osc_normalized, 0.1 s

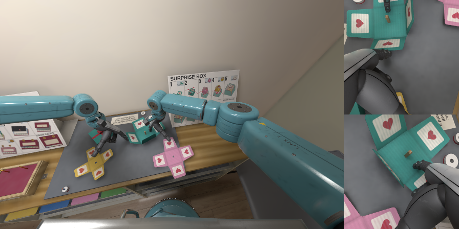R 463 55 56, -47 -37 -80, 57 57 -59, 96, tips 17 -31 114, 27 143 97, 5 41 64. L 378 272 99, -69 10 -72, -65 34 68, 96, tips 17 31 114, 25 -140 102, 6 -40 64. Base. Head 0 50. Camera 170 0 593, 64 0 -77, 0 -100 0

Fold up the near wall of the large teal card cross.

[0.000, 0.000, 0.000, 0.000, 0.000, 0.000, -0.99, 0.000, 0.000, 0.000, 0.000, 0.000, 0.000, 0.000, 0.000, 0.000, 0.035, -0.049, 0.021, 0.000, 0.000, 0.000, -0.99, 0.000, 0.000, 0.000, 0.000, 0.000, 0.000, 0.000, 0.000, 0.000, 0.000, 0.000, 0.000, 0.000, 0.000]
